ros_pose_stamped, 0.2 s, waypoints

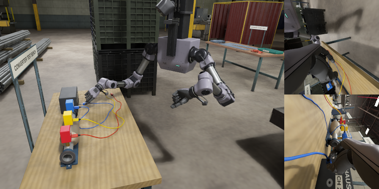R 612 -428 59, 63 -45 -64, 70 68 21, 2, tips 14 34 124, 21 58 125, 5 44 63, -12 43 56, -28 40 51. L 478 246 197, 62 -52 -58, 73 65 20, 17, tips 15 -24 124, 22 -69 126, 5 -43 74, -11 -40 66, -27 -38 60. Base. Camera 1414 728 708, -73 -56 -39, -61 79 2
right_pose: {position: {x: 0.6120, y: -0.4278, z: 0.0588}, orientation: {x: 0.393, y: 0.814, z: -0.075, w: 0.420}}
right_gripper: {position: 0.0024}
right_thumb: {thumb_x: 0.0141, thumb_y: 0.0338, thumb_z: 0.1239}
right_index: {index_x: 0.0214, index_y: 0.0579, index_z: 0.1254}
right_middle: {middle_x: 0.0050, middle_y: 0.0444, middle_z: 0.0630}
right_ring: {ring_x: -0.0118, ring_y: 0.0432, ring_z: 0.0558}
right_little: {little_x: -0.0278, little_y: 0.0405, little_z: 0.0506}
left_pose: {position: {x: 0.4783, y: 0.2463, z: 0.1971}, orientation: {x: 0.407, y: 0.791, z: -0.100, w: 0.445}}
left_gripper: {position: 0.0168}
left_thumb: {thumb_x: 0.0151, thumb_y: -0.0243, thumb_z: 0.1241}
left_index: {index_x: 0.0224, index_y: -0.0687, index_z: 0.1256}
left_middle: {middle_x: 0.0050, middle_y: -0.0435, middle_z: 0.0738}
left_ring: {ring_x: -0.0113, ring_y: -0.0398, ring_z: 0.0656}
left_little: {little_x: -0.0270, little_y: -0.0376, little_z: 0.0597}
base: {forward: 0.0000, left: 0.0000, turn_left: 0.000}

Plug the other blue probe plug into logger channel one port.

right_pose: {position: {x: 0.6161, y: -0.4308, z: 0.0587}, orientation: {x: 0.395, y: 0.815, z: -0.072, w: 0.417}}
right_gripper: {position: 0.0000}
right_thumb: {thumb_x: 0.0192, thumb_y: 0.0521, thumb_z: 0.1177}
right_index: {index_x: 0.0204, index_y: 0.0400, index_z: 0.1174}
right_middle: {middle_x: 0.0050, middle_y: 0.0445, middle_z: 0.0630}
right_ring: {ring_x: -0.0117, ring_y: 0.0433, ring_z: 0.0558}
right_little: {little_x: -0.0276, little_y: 0.0406, little_z: 0.0505}
left_pose: {position: {x: 0.4783, y: 0.2461, z: 0.1971}, orientation: {x: 0.407, y: 0.791, z: -0.100, w: 0.445}}
left_gripper: {position: 0.0171}
left_thumb: {thumb_x: 0.0144, thumb_y: -0.0238, thumb_z: 0.1246}
left_index: {index_x: 0.0226, index_y: -0.0693, index_z: 0.1257}
left_middle: {middle_x: 0.0050, middle_y: -0.0433, middle_z: 0.0733}
left_ring: {ring_x: -0.0115, ring_y: -0.0400, ring_z: 0.0653}
left_little: {little_x: -0.0271, little_y: -0.0377, little_z: 0.0591}
base: {forward: 0.0002, left: -0.0002, turn_left: 0.000}
